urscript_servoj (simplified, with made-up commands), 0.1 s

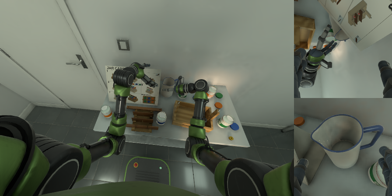R joints 6 17 98 58 -97 59, 663 -140 144, 64 32 -70, 43 -90 -2, 126, tips 0 -74 145, 12 73 147, -12 73 147. L joints -11 15 127 6 -70 -135, 612 32 309, 44 -64 -63, 90 33 29, 126, tips 0 75 145, 12 -74 147, -12 -74 147. Torso joints 634. Base. Head 6 55. Camera 105 7 788, 56 6 -82, 10 -99 0
right: servoj([0.1126, 0.2975, 1.7152, 1.0127, -1.6871, 1.0288])
right: rq_move(0)
right: set_thumb([0.000, -0.074, 0.145])
right: set_index([0.012, 0.073, 0.147])
right: set_middle([-0.012, 0.073, 0.147])
left: servoj([-0.1860, 0.2630, 2.2167, 0.1108, -1.2142, -2.3571])
left: rq_move(0)
left: set_thumb([0.000, 0.075, 0.145])
left: set_index([0.012, -0.074, 0.147])
left: set_middle([-0.012, -0.074, 0.147])
set_torso([0.634])
set_base([0.000, 0.000, 0.0000])
set_head([0.1014, 0.9671])

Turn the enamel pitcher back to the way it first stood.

right: servoj([0.0797, 0.3664, 1.7241, 0.9633, -1.6505, 1.4060])
right: set_thumb([0.000, -0.075, 0.145])
left: servoj([-0.1856, 0.2630, 2.2157, 0.1112, -1.2137, -2.3573])
set_base([0.000, 0.000, -0.0001])
